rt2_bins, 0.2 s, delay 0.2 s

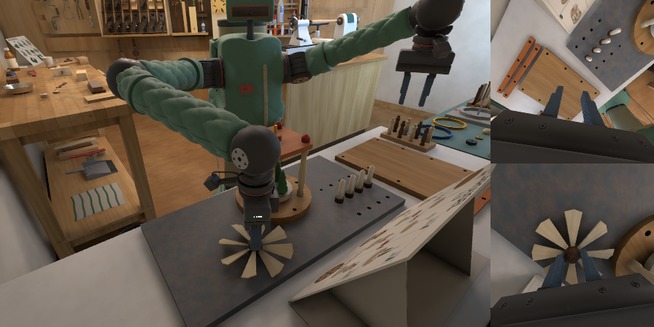R 988 -216 862, 0 -1 -100, -99 17 0, 32. L 816 250 1070, 0 0 -100, -63 -78 0, 35. Camera 1395 -320 1287, -85 18 -50, 22 98 -2

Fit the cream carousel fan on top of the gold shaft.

0 128 128 128 128 128 128 254 128 128 128 128 128 128 175
